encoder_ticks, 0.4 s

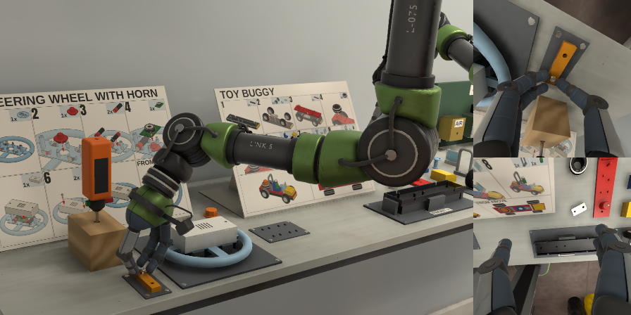R joints 0 24 84 43 -108 84, 618 -139 193, 14 5 -99, 30 -95 0, 126, tips 0 -75 146, 12 74 147, -12 74 147. L joints 47 -9 97 -37 -72 -92, 298 534 24, 17 9 -98, -57 82 -3, 11, tips 0 15 145, 12 -13 146, -12 -13 147. Torso joints 735. Base. Camera -691 721 524, 90 -32 -28, -31 -95 7
2044,2324,3000,2538,818,2998,126,0,-75,146,12,74,147,-12,74,147,2585,1947,3150,1625,1227,1007,11,0,15,145,12,-13,146,-12,-13,147,735,0,0,2048

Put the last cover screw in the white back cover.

2044,2325,3000,2538,818,2998,126,0,-75,146,12,74,147,-12,74,147,2585,1947,3150,1625,1227,1007,0,0,9,145,12,-6,146,-12,-5,146,735,0,0,2048
